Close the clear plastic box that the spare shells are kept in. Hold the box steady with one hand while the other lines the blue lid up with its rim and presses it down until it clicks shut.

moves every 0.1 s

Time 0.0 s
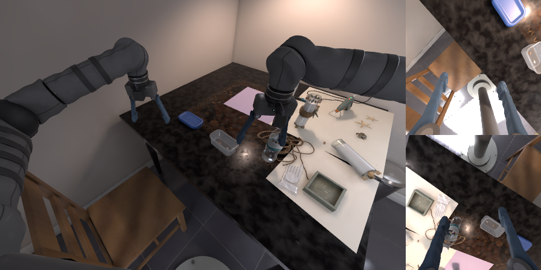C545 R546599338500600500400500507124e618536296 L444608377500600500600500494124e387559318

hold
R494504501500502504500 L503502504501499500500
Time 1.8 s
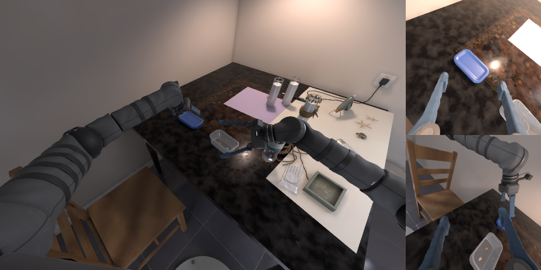C545 R516618360413541528503449586124e624596278 L476635427513579560599492488124e412585324

R523533525484527519500 L523528533515505502460
R528539523484528518500 L521526529513504503500
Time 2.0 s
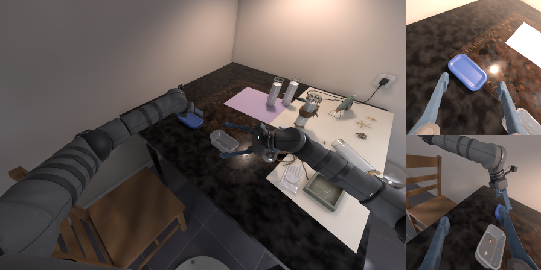C545 R520624365414534539523459588124e624601273 L480640433514574566599495485113e417589325

R533545522483528517500 L518523524511503503460
R538549519483529516500 L514517518508503503460
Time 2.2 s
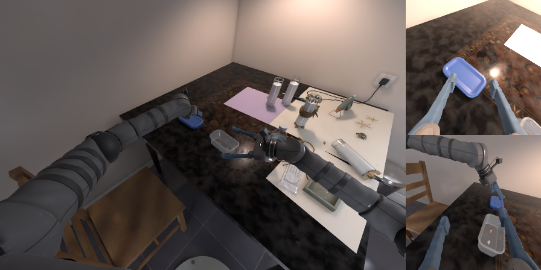C545 R525630368417531547538469587124e624607267 L482644436514571569599497484084e423591325

R542553516483529514500 L509511512506502502461
R541550512485526512500 L505506507
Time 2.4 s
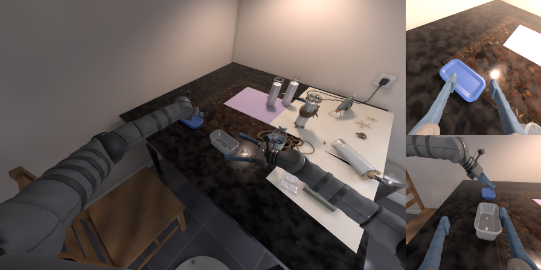C545 R532640371424529558556483581124e624611261 L484646439514568572598499482083e426592325

R536544508488522509500
R527533504492516506500 L501501501501500500500
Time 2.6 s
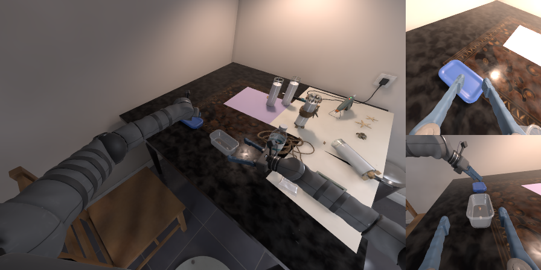C545 R539648373431530566568494573124e624613258 L485647440514567573598500482045e427592325

R519523502495511504500
R511513501497506502500
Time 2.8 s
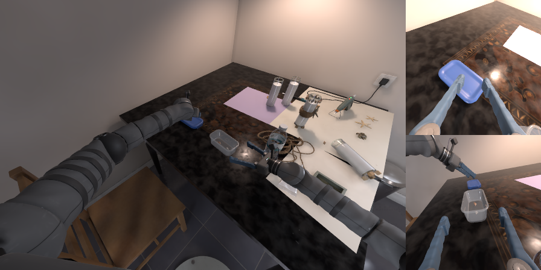C545 R544653373436530571574499567124e624614256 L485647440514567573598500482045e427592325

hold
hold
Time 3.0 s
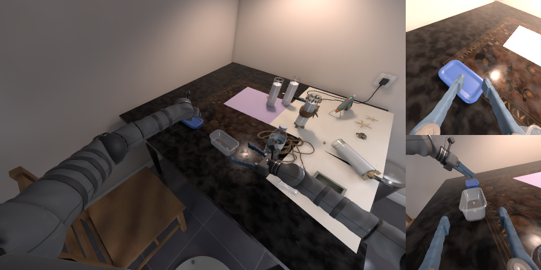C545 R544654373437531571575500566124e624614255 L485647440514567573598500482045e427592325

hold
L500501501
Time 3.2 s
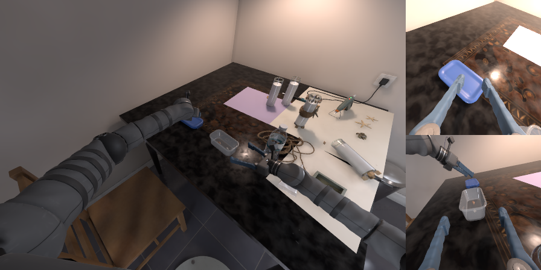C545 R544654373437531571575500566124e624614255 L485647440514567573598500482045e427592325

L500509504
L501517508
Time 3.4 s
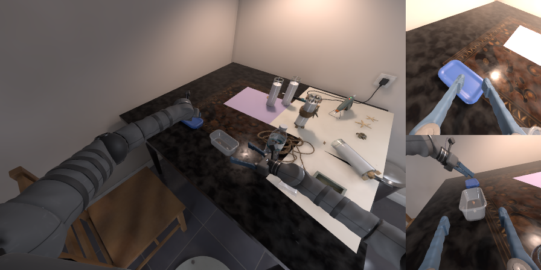C545 R544654373437531571575500566124e624614255 L485648441514567573598500482045e428592325

L501526510
L501529510
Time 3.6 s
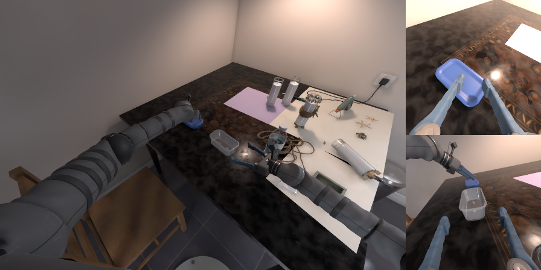C545 R544654373437531571575500566124e624614255 L485652442514567573598500482045e432593325

L500527507
L500522504
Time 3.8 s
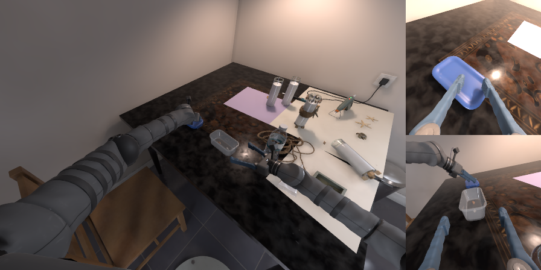C545 R544654373437531571575500566124e624614255 L485658444514567573598500482045e437594325

R500500500 L500515501
L500510499
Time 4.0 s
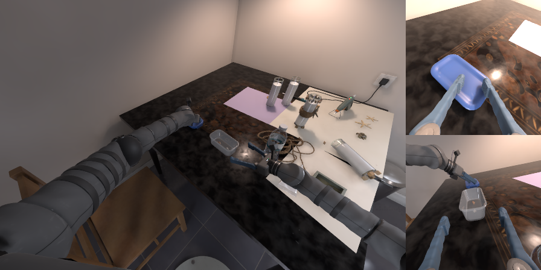C545 R544654373437531571575500566124e624614256 L485660444514567573598500482045e439595325

L498508490
L496508479e471510494
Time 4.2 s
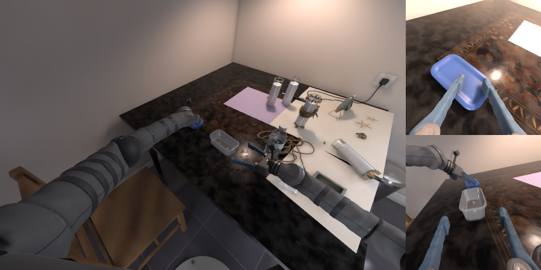C545 R544654373437531571575500566124e624614255 L485660443514566574598500482045e438595325

L493508464
L490507453
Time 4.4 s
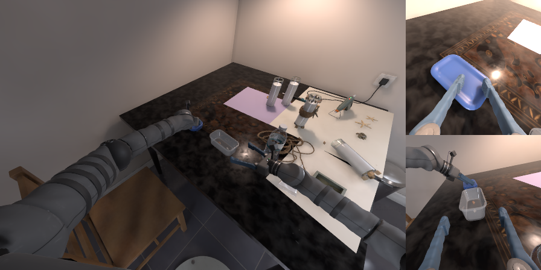C545 R544654373437531571575500566124e624614255 L485660438514566574598500482045e430597323

L489507446
L488507444
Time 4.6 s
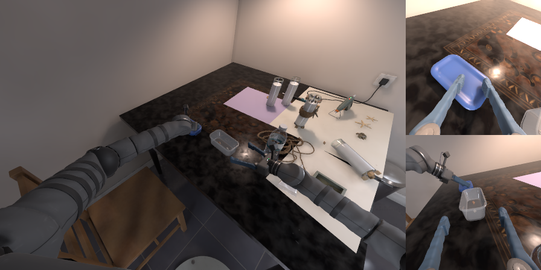C545 R544654373437531571575500567124e624614255 L482660427514566574598500482045e420601319

L489507444e456514476
L489507444e460512476
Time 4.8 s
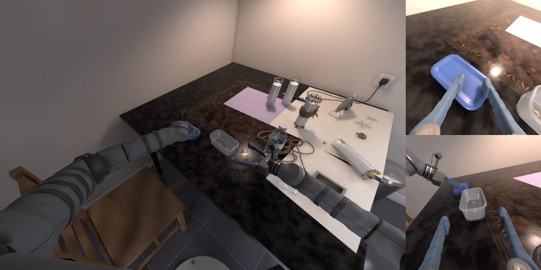C545 R544654373437531571575500567124e624614255 L481660417514566574598500482045e412604315

L489507444e464510476
L489507445e468510476
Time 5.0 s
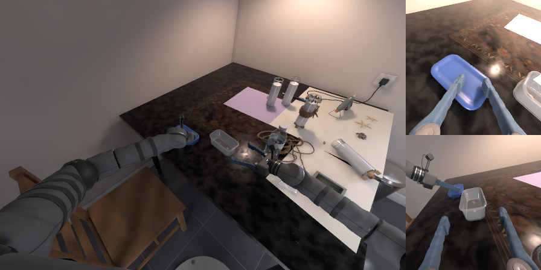C545 R544654373437531571575500567124e624614255 L479660410514566574598500482045e405606310

L490507452e473508478
L492507461e480506482
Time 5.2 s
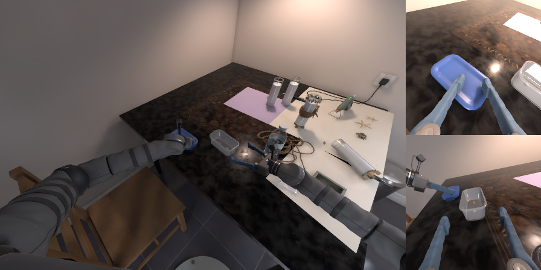C545 R544654373437531571575500567124e624614256 L477660399514566574598500482045e400608306

L495507475
hold
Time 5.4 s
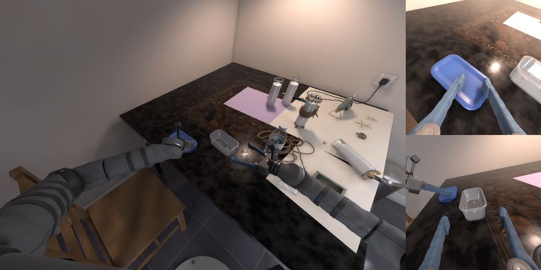C545 R544654373437531571575500567124e624614256 L477660395514566574598500482045e397608304

hold
hold
L498502497497498500500
